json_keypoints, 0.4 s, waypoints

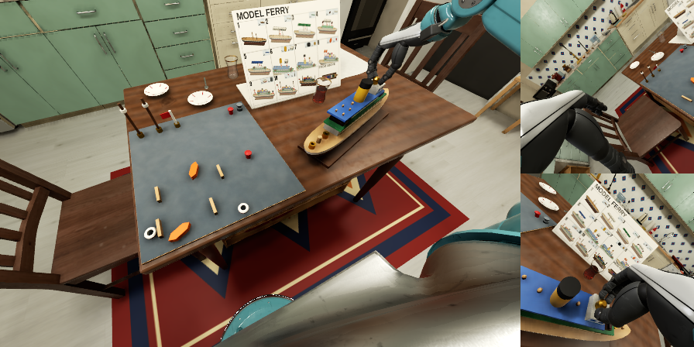R 536 -568 170, 0 0 -100, 100 -6 0, 18, tips 15 31 125, 24 64 126, 6 64 125. L 417 380 400, 0 0 -100, -100 0 0, 96, tips 15 12 123, 21 -106 124, 4 -106 125. Base. Head -26 54. Camera 202 -32 439, 52 -25 -81, -43 -90 0
{"right": {"points": [536.5, -567.6, 290.3, 517.3, -566.4, 170.4, 554.9, -568.8, 170.2], "thumb": [15.0, 31.2, 124.6], "index": [24.1, 63.8, 125.5], "middle": [6.5, 63.9, 125.4]}, "left": {"points": [417.1, 379.8, 519.9, 359.1, 379.9, 399.9, 475.1, 379.9, 399.8], "thumb": [15.2, 12.0, 123.1], "index": [21.2, -105.7, 124.2], "middle": [4.1, -106.2, 125.3]}, "base": [0.0, 0.0, 0.000], "head": [-0.448, 0.949]}

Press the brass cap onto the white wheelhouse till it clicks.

{"right": {"points": [536.5, -567.6, 288.6, 526.1, -566.9, 168.7, 546.1, -568.2, 168.6], "thumb": [15.0, 32.2, 123.6], "index": [24.3, 59.9, 125.7], "middle": [6.4, 57.7, 125.4]}, "left": {"points": [417.2, 379.8, 519.8, 359.1, 379.9, 399.8, 475.1, 380.0, 399.7]}, "base": [0.1, 0.2, 0.000], "head": [-0.446, 0.950]}
